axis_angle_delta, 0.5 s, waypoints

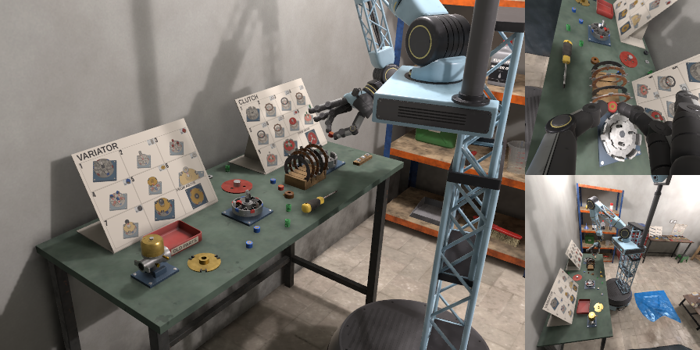R 400 -187 176, 50 55 -67, 86 -38 33, 15, tips 0 -20 176, 30 110 169, 0 18 178, -30 105 172. Camera -129 1570 832, 38 -82 -42, -91 -42 0

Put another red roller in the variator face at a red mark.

position: 3.2 13.5 0.7; rotation: -0.20 -0.69 0.69 27.0; gripper: 0.0; thumb: 0.0 0.6 -0.2; index: 0.0 0.1 -0.1; middle: 0.0 -0.9 -0.3; ring: 0.0 0.0 0.0
